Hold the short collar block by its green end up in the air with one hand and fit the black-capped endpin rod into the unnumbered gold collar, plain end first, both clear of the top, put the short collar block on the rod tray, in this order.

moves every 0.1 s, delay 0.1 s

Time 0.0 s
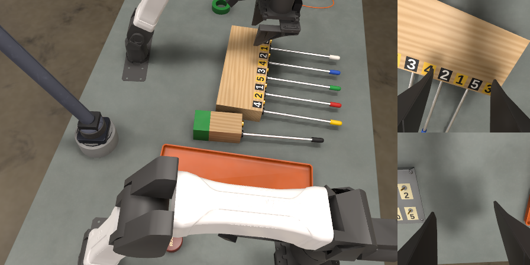C559 R532665285498600501504499600075 L539667433499600500504500600075

hold
R495498502502501499500 L496500494
R488496505506501497500 L490499484
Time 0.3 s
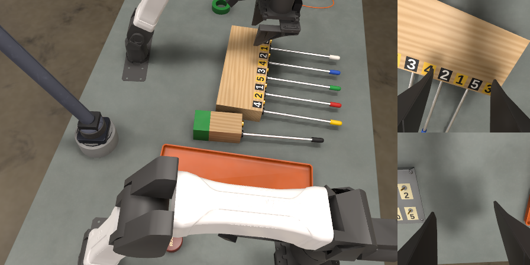C559 R532665285498600501505499600075 L539667432499600500504500600075

R479492510511502494500 L481497471
R472489514516503492500 L474495459500501500500
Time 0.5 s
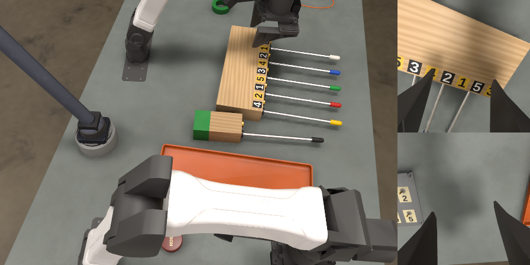C559 R529665286500600507506493600075 L536667428499600500504501600075

R468486518519504491500 L469494451500502499500
R466485520521504490500 L467495449
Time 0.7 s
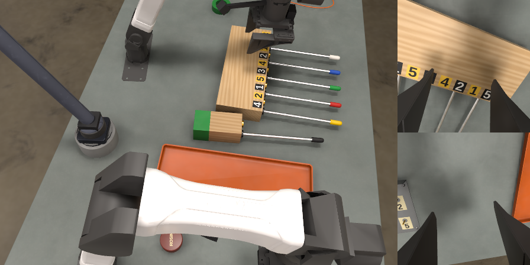C559 R524662289506598517507482598075 L531666420499600500505501600075

R467485521521504490500 L466496447
R467486520520504490500 L466497446500501499500
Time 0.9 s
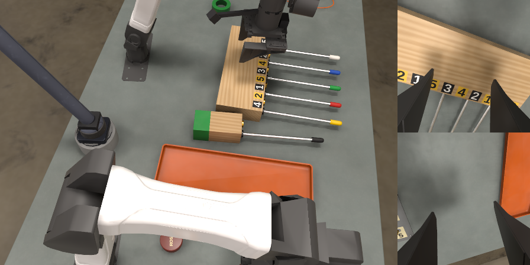C559 R518660292512595529508470595075 L526665411499600499506501600075

R469487518519503491500 L465498444
R472489516517503491500 L465500445
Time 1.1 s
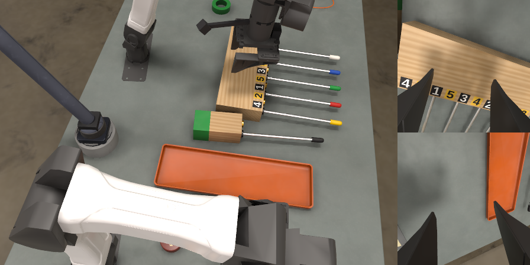C559 R513657296518590539509459591075 L520665401500600499507501600075

R476491513514503492500 L467501447501501500500
R479492511512502494500 L469503449
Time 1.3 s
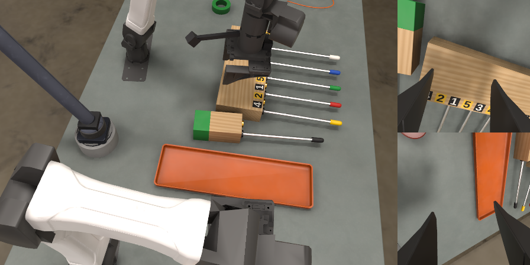C559 R508655298523585547508450586075 L514665391499600500507500600075

R485494507509501496500 L471505452500502499500
R492496504 L475508456
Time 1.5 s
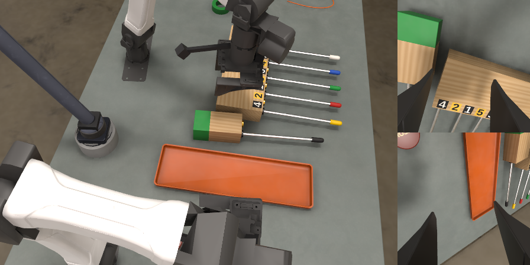C559 R505654300526582551508445583075 L509666383499600500508500600075

L479508463
R498500501 L482507469
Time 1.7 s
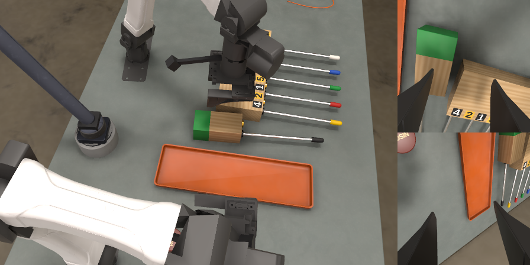C559 R505654300526581553507444583075 L505667376500600500509500600075

L487504478
L494501487
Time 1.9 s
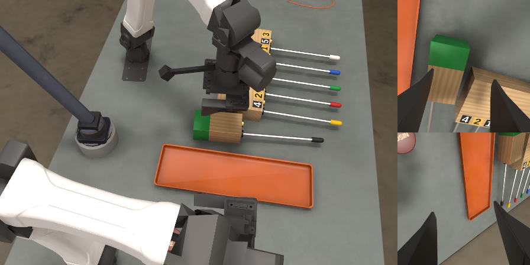C559 R505654300526581553507444583075 L502668372500600500508501600075

hold
L501501497
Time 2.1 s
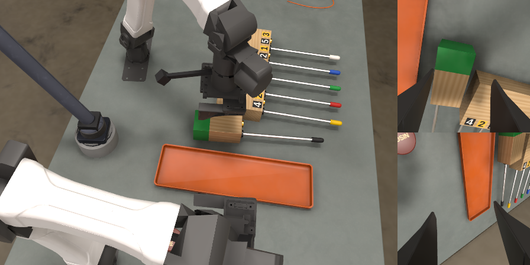C559 R505654300526581553507444583075 L501668371500600499509501600075

hold
L500508498500501500500
L497519497498502499500
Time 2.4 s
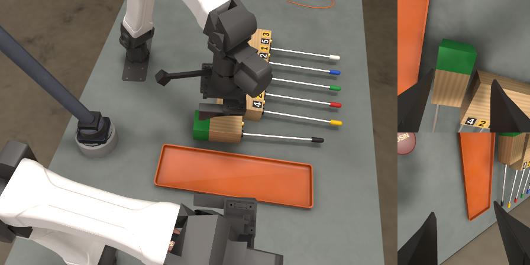C559 R505654300526581553507444583075 L501668371500600499509501600075

L496531496497502499500
L495539496496502499500
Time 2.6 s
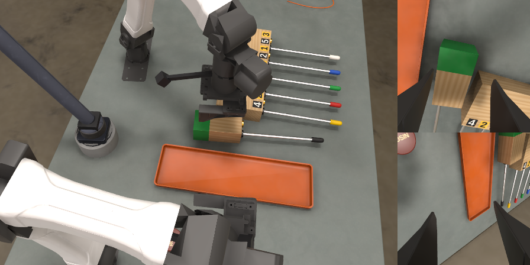C559 R505654300526581553507444583075 L501671370501600498510502599075

L497539496
L499536497
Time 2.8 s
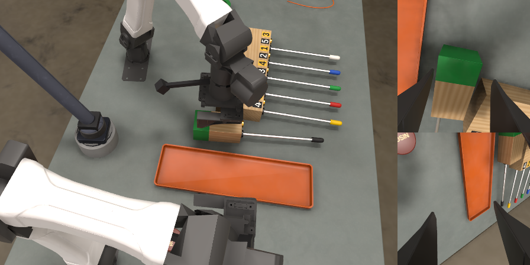C559 R505654300526581553507444583075 L500678369501600496511504599075

L500532498
L499528499
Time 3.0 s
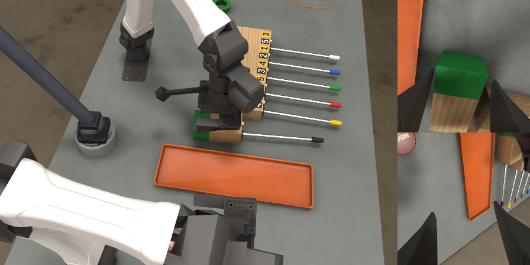C559 R505654300526581553507444583075 L501684369502600494511505599075

L498521500
L498513500
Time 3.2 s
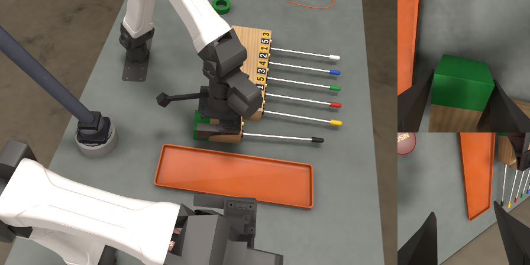C559 R505654300526581553507444583075 L501688369502600494511505599075

L498506500500501501460
L497505502501501501460
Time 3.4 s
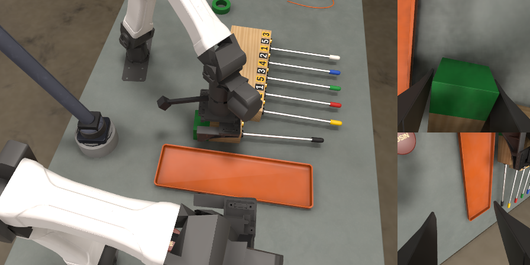C559 R505654300526581553507444583075 L501689368502600493511506599074

L496504502501501501460
L497504502501501501490
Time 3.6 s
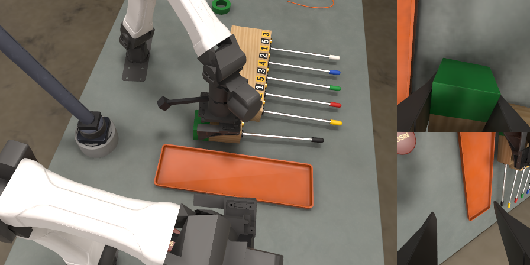C559 R505654300526581553507444583075 L501689368502600493511506599060

L497504502501501501490
L498504503501501501490
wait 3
L497504502
hold
hold
L499496500500501500500
L501487498499500499500
L502477496498500498500
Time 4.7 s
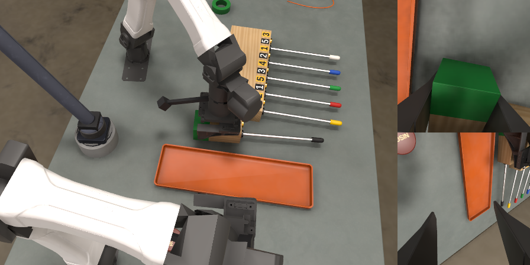C559 R505654300526581553507444583075 L501689368502600494511506599060

R499499502501500499500 L504467493497500497500
R494498508504501497500 L507455489494500495500
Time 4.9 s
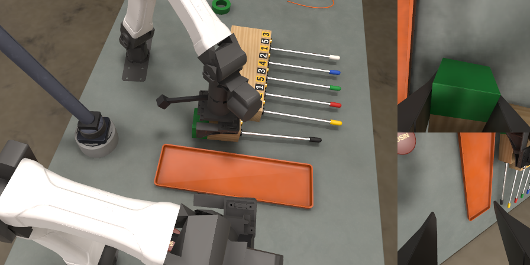C559 R505654300526581553507444582075 L500686369500600496511504599060

R489496515507502496500 L507448488492501493500
R484494524512503494500 L496450487489505492500
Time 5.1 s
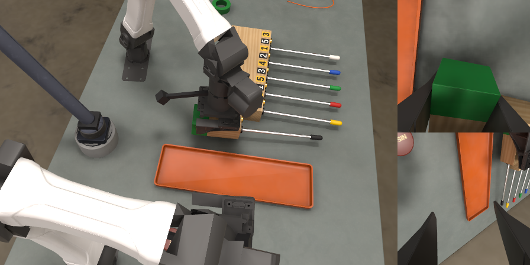C559 R504654301528579554507442581075 L500682368501600495511505599060

R480492532515503493500 L482458487487508492500
R477490537517503492500 L470467487484512492500
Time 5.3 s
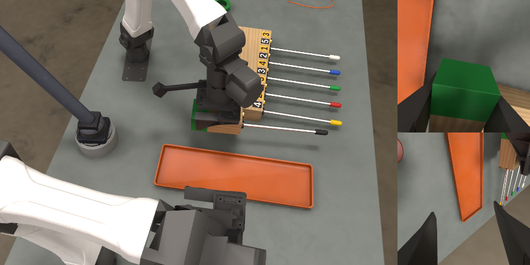C559 R500652307533572561506434575075 L498674366505599488515511598060

R476489539518503491500 L463474489483514492500
R476489539519503491500 L461477488482515491500
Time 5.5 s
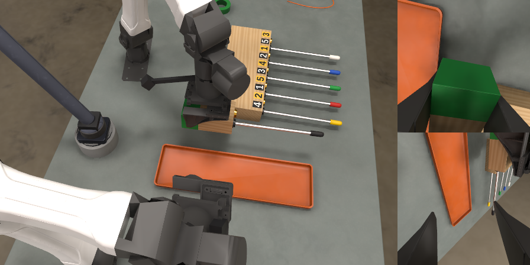C559 R496650314537564567503427568075 L491670365506598480523518596060

R475491540519503491500 L461477485480515491500
R476492538518503492500 L462475482480515491500
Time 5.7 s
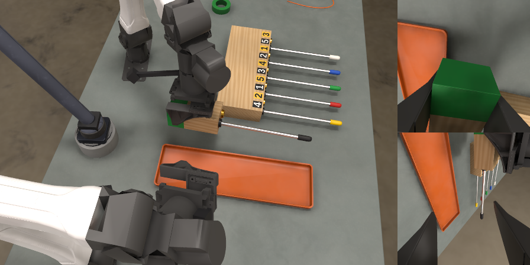C559 R492648321542554573500420559075 L483668364507596472531524592060

R478493536516503493500 L464474482480514491500
R482494534514503493500 L466475482481513491500
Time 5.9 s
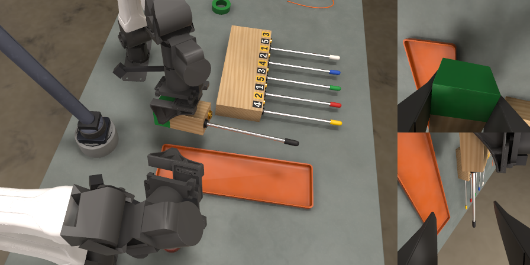C559 R488647327546544577497414551075 L476666363507593465540530587060

R486495531512502494500 L470476483481511493500
R493497527509502495500 L475478483483510494500
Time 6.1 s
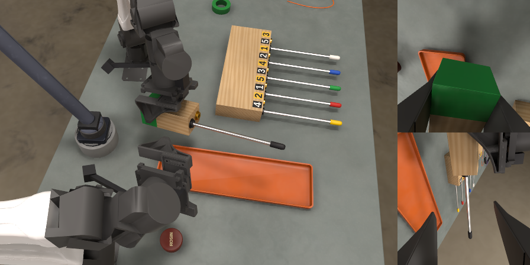C559 R486647331548539579496412547075 L471665363507591460545533583060

R500500522506501498500 L482478483484508494500
R502502515 L489480484
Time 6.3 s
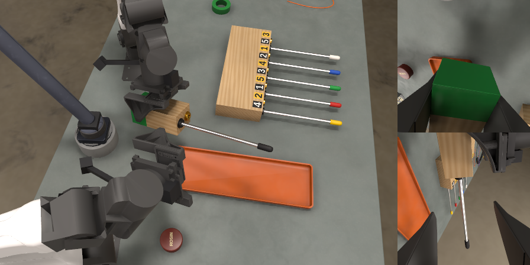C559 R485646336550533580494409542075 L466664362506589455550536579060

R501502508502500499500
R500501503
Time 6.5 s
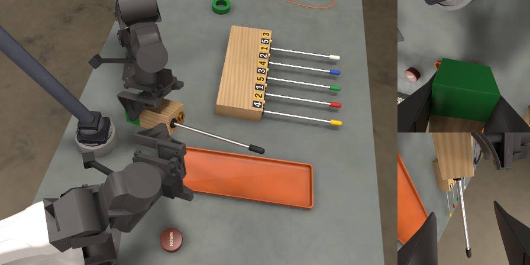C559 R485646338550532580493409540075 L464663362506588453553538576060

hold
R501502502500500501493
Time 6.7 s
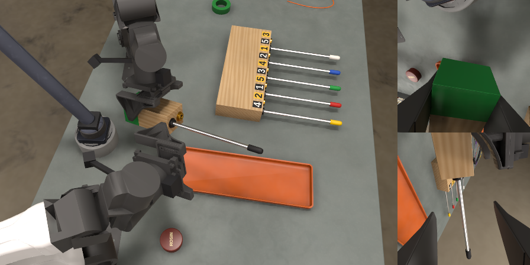C559 R485646338550531581493409540075 L464663362506588453553538576060

R506506508501501502500
R511511516501502504487
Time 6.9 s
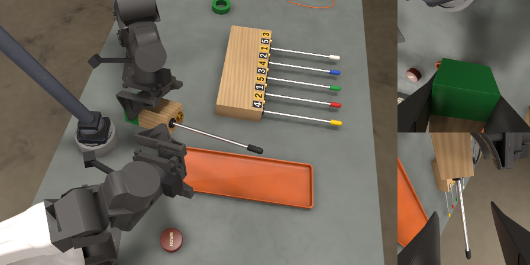C559 R486646339550531581493408540068 L464663362506588453553538576060

R515515522502503506500
R517515524503503506486
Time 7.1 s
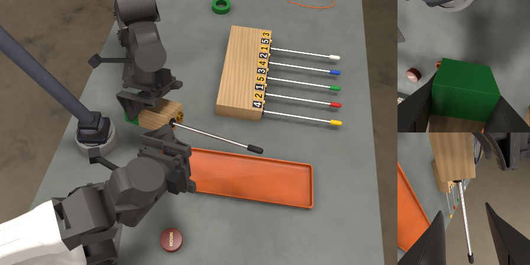C559 R488649343550532580497408539055 L464663362506588453553538576060

R517514524503503504500
R517513524502502503487
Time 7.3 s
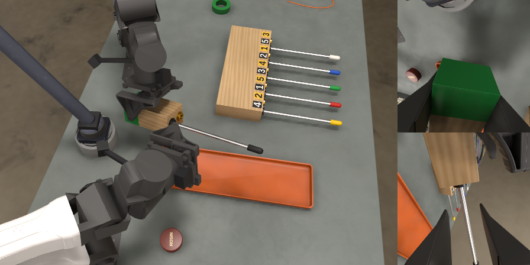C559 R491650346551532580500407537041 L464663362506588453553538576060

R514510522
R511507518500500501500
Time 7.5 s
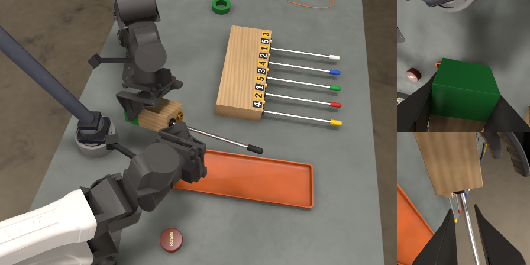C559 R494653351551532580502407536028 L464663362506588453553538576060

R507503511
hold
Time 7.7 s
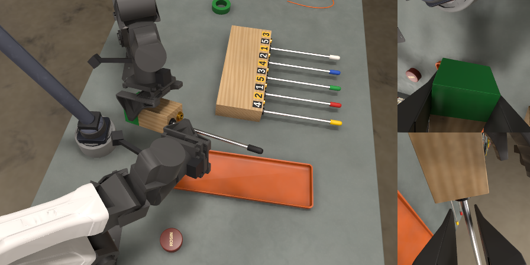C559 R495654353551532580502407537028 L464663362506588453553538576060

R502498503
R501497502501500499472
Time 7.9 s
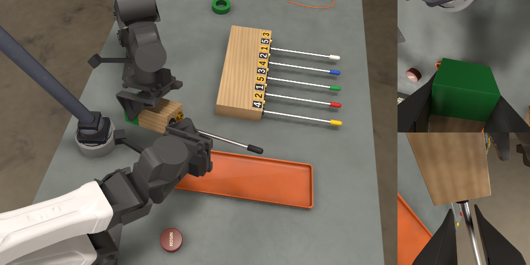C559 R496654353551532580502407537028 L464663362506588453553538576060

hold
hold
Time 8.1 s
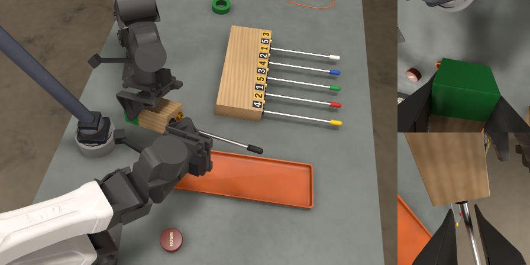C559 R496653353551531580501407536007 L464663362506588453553538576060

hold
hold
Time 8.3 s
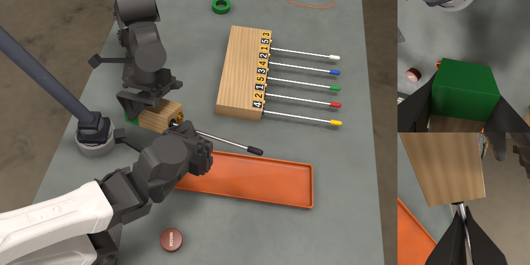C559 R496653353551531580501407535007 L464663362506588452553538576060

hold
R509493498501501497500 L500488490493501499500
R518486495502502495500 L497492495496501500500
R524484492 L496493496496501500500
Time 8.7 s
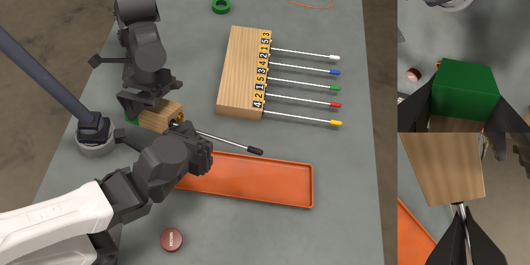C559 R497653353551531580501407535007 L463663362505588453553538576060

R528482490 L495493497496501500500
R531482488502502494500 L495493497
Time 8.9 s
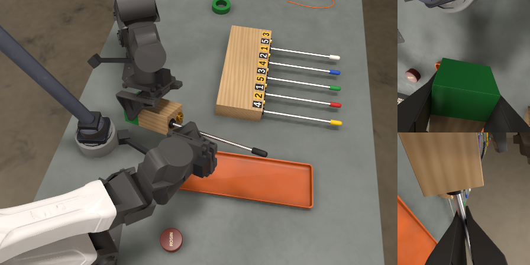C559 R499653352552531580502407535007 L463663362505588453553538576060

R533481486 L494494498497502501500
R534482485 L494494497
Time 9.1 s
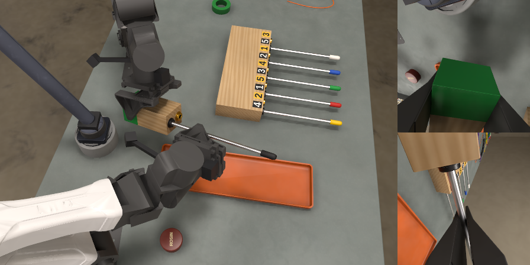C559 R505652349552531579502407536007 L462663363505588453553538576060

R534482485501501495500 L495494497
R531483486501500496500 L496493496495500499500
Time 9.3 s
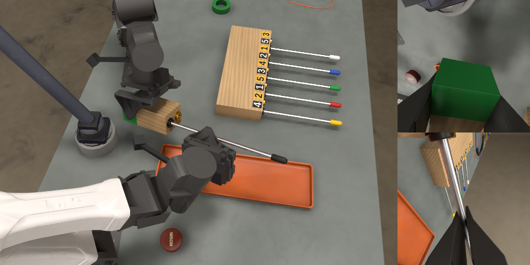C559 R509651346553531579502407535007 L462663363505588453553538576060

R527484489501498496500 L499492493
R524486493502497497500 L500491492494499498500
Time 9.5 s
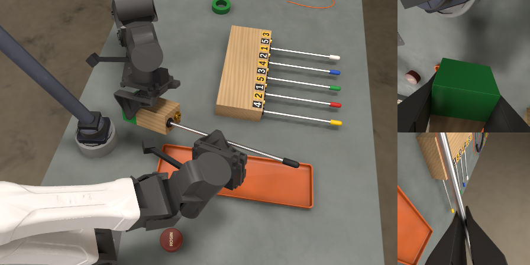C559 R514649344553531579501407536007 L461663363505588453553538576060

R522488497 L501490491
R519492504 L502490489
